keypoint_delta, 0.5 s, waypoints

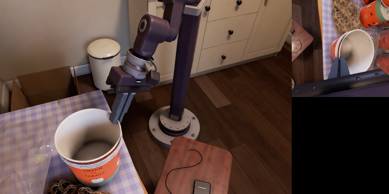R -77 498 423, -36 89 -28, -72 -46 -52, 4. Camera 666, 0 70 71, 100 -1 0

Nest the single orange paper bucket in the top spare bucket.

R505494504508505506491494493
